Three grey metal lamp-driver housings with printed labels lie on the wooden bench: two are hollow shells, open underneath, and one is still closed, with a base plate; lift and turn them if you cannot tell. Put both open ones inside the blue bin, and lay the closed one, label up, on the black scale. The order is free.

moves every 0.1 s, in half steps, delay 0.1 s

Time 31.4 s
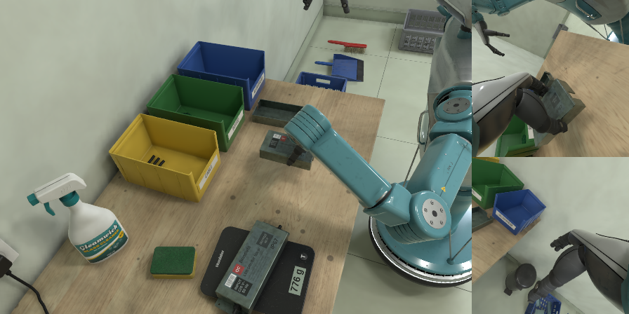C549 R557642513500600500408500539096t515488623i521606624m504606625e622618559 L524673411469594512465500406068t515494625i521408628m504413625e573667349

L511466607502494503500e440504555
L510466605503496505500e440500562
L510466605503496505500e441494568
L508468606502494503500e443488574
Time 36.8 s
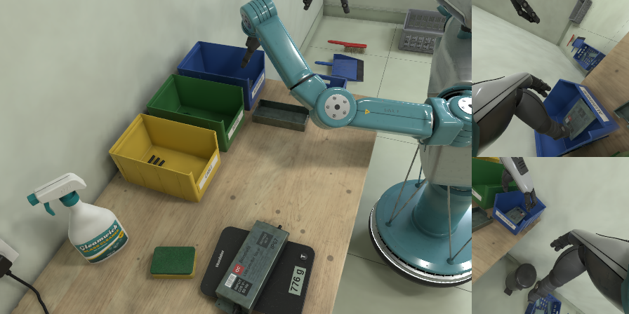C549 R557642513500600500408500539096t515488623i521606624m504606625e622619559 L498656484461592510475500403085t515502624i521398625m504405625e546652414

Li500504500
L501500497t500503501i500499500m500496500
L513500483501502502500t500508500i500493499m500491500
L530502465502504506500t500509499i500492499m500489500
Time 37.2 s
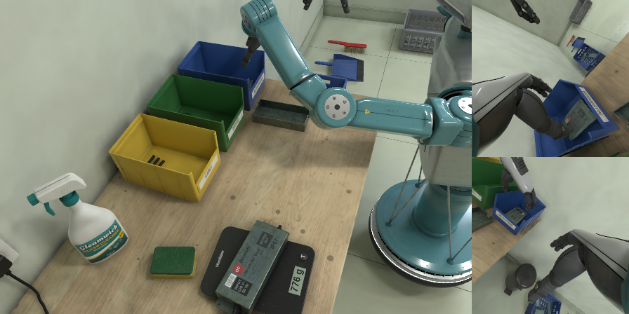C549 R557642513500600500408500539096t515488623i521606624m504606625e622619559 L499656484461592511475500403087t515504625i521400626m504403625e545653412

L545512443503504508500
L555524430503506508500t500503499
L559542425504508510500
L558556428502508511500e524554392
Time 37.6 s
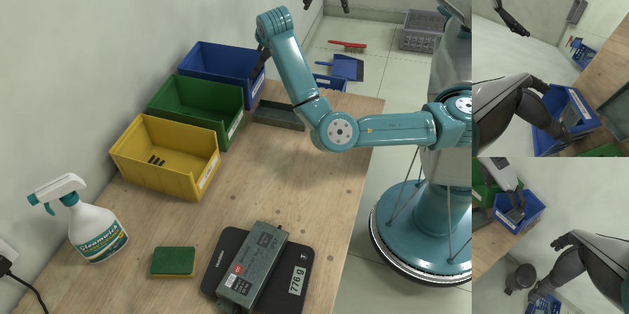C549 R557642513500600500408500539096t515488623i521606624m504606625e622619559 L508660471456588514471501404096t515512623i521396625m504394625e546663393

L554564435502508511500e534550398
L547564444503508508500e539544409
L536552456503506505500
L524538471501504502500
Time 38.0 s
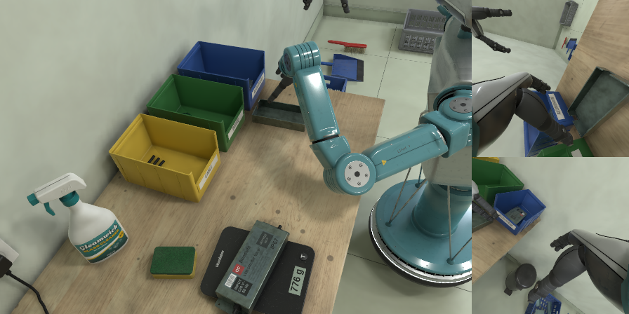C549 R557642513500600500408500539096t515488623i521606624m504606625e622619559 L519672458449584518466500406096t515512623i521396625m504394625e554672373

L512520485
L504508495500502500500
hold
hold
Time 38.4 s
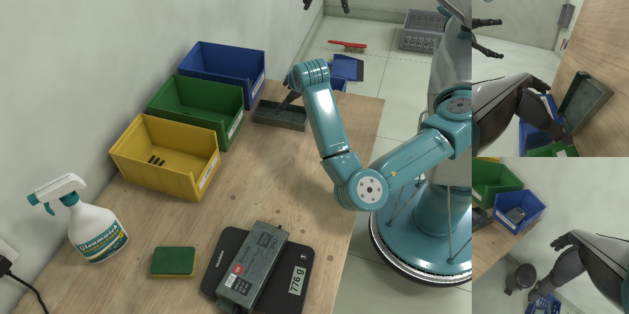C549 R557642513500600500408500539096t515488623i521606624m504606625e622619559 L521676456449584520464500407096t515512623i521396625m504394625e556674370

hold
hold
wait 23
Le504484491
Le508470483
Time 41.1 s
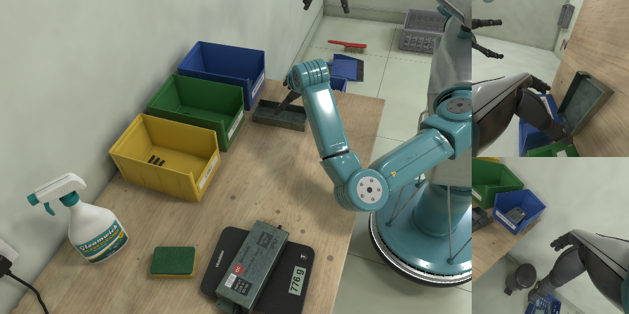C549 R557642513500600500408500539096t515488623i521606624m504606625e622619559 L521676456449584520464500407096t515512623i521396625m504394625e556672369

Le510466482
Le510468482
Le509470485
hold
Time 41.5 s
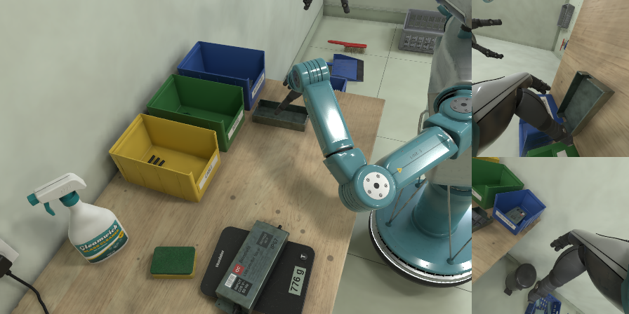C549 R557643513500600500408500539096t515488623i521606624m504606625e622619559 L521676456449584519464500407096t515512623i521396625m504394625e558666366

hold
hold
hold
hold
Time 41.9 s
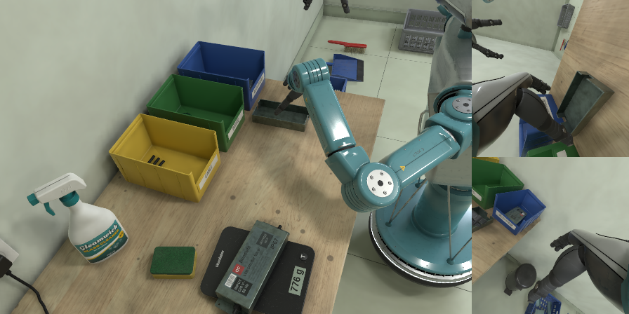C549 R557643513500600500408500539096t515488623i521606624m504606625e622618559 L521676456449584520464500407096t515512623i521396625m504394625e558665365

hold
hold
L500500500
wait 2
L500522500t500490502i500505501m500505500
L502544499i500505501
L502560499t500492501i500503500m500505500
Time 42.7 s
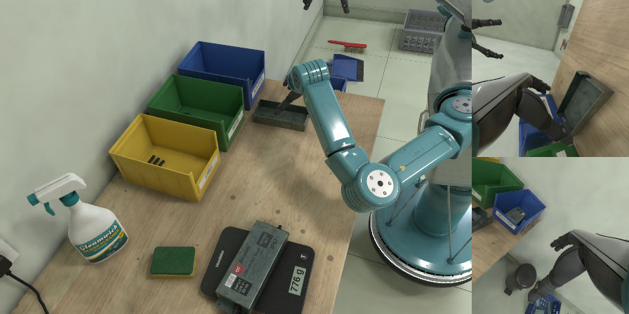C549 R557642513500600500408500539096t515488623i521606624m504606625e622618559 L521679456449584519464500407094t515507624i521400626m504396625e559667364

L500562500t500496500m500505500
L501550502t500497500m500505500e508510490
L500536500t500497500i500496498m500505500
L502518499t500496500i500492498m500505500
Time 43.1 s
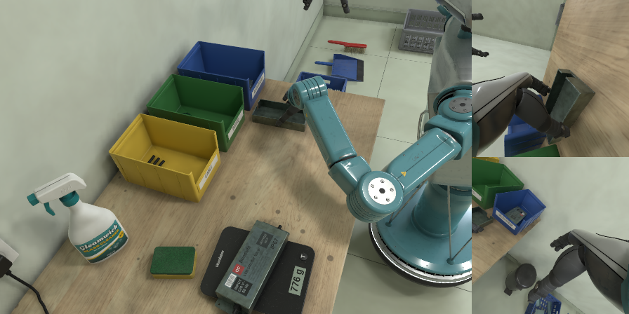C549 R557642513500600500408500539096t515488623i521606624m504606625e622619559 L521690456449584520464500407082t515501625i521404627m504403625e561669362

Lm500505500
Lt500501500m500505500
Lt500503500m500505500
Lm500505500
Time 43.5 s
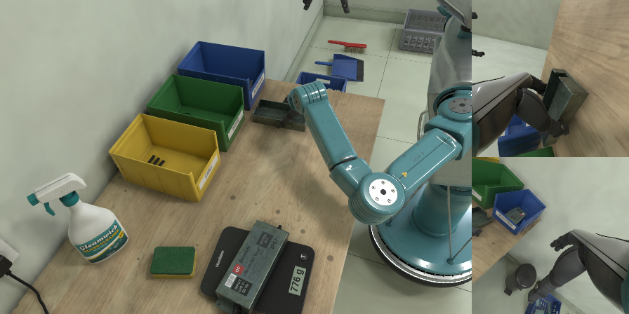C549 R557642513500600500408500539096t515488623i521606624m504606625e622619559 L521692456449584520464500407082t515499625i521397625m504409625e561670362

Lm500505500
Lt500501500m500505500
Lm500505500
Lt500494501i500503501m500502500
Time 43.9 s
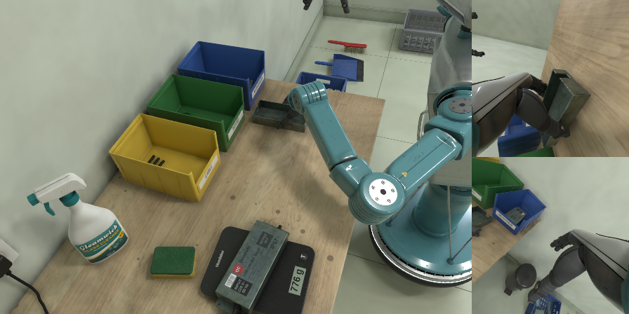C549 R557642513500600500408500539096t515488623i521606624m504606625e622619559 L521692456449584520464500407082t515502625i521397625m504414626e561670362

Lt501476500i500514503m500506499
Lt502460497i499525504m500511498
Lt502458495i499526503m500516497
Lt502460493i499521501m500521496
